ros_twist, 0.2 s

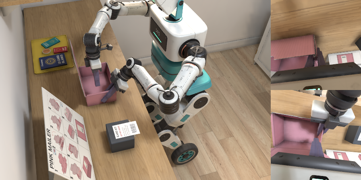R 517 90 120, 0 9 -100, 8 99 9, 0. L 501 123 33, 64 -6 -77, 9 100 0, 11. Base. Camera 748 1175 1199, -26 -65 -72, -93 37 1

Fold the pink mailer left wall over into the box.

right_twist: {linear: {x: 0.007, y: 0.100, z: -0.076}, angular: {x: 0.00, y: 0.00, z: 0.00}}
right_gripper: {position: 0.000}
left_twist: {linear: {x: 0.000, y: 0.000, z: 0.000}, angular: {x: 0.00, y: 0.00, z: 0.00}}
left_gripper: {position: 0.010}
cmd_vel: {linear: {x: 0.000, y: 0.000}, angular: {z: 0.00}}
